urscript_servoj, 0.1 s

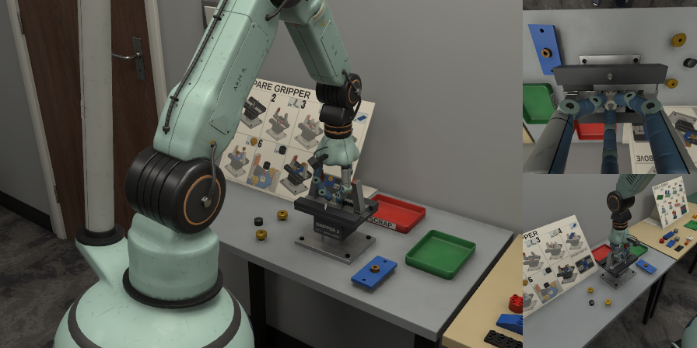R joints -17 26 112 -4 35 -57, 423 136 910, 1 0 -100, 23 97 0, 13, tips 0 -13 147, 13 8 147, -13 8 147. Torso joints 280. Base. Camera -366 -781 1562, 48 75 -44, 83 -55 -3
servoj([-0.3009, 0.4451, 1.9515, -0.0685, 0.6106, -0.9876])
rq_move(231)
set_thumb([0.000, -0.013, 0.147])
set_index([0.013, 0.008, 0.147])
set_middle([-0.013, 0.008, 0.147])
set_torso([0.280])
set_base([0.000, 0.000, 0.0000])

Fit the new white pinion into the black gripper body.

servoj([-0.3008, 0.4482, 1.9522, -0.0692, 0.6071, -0.9868])
rq_move(217)
set_thumb([0.000, -0.019, 0.146])
set_index([0.018, 0.011, 0.147])
set_middle([-0.017, 0.010, 0.147])
